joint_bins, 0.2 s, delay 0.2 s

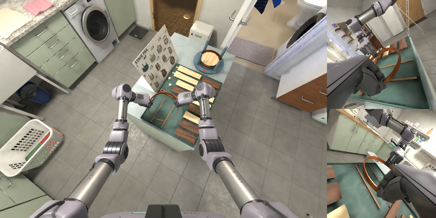R joints 29 -2 68 48 -95 -85, 533 -109 97, 0 20 -98, -2 98 20, 0, tips 15 44 124, 21 55 125, 5 55 125, -12 42 57, -28 39 52. L joints 27 -2 71 47 -94 -83, 528 108 96, 0 -20 -98, -2 98 -20, 0, tips 15 -41 123, 21 -52 125, 5 -52 124, -12 -41 57, -27 -39 52. Torso joints 569. Base. Head 0 69. Camera 215 0 856, 36 0 -93, 0 -100 0

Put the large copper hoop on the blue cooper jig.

147 128 113 128 127 133 0 128 128 128 128 128 128 128 128 128 128 128 128 128 129 128 150 128 107 129 127 128 0 128 128 128 128 128 128 128 128 128 128 128 128 128 128 128 128 128 128 128 128 128
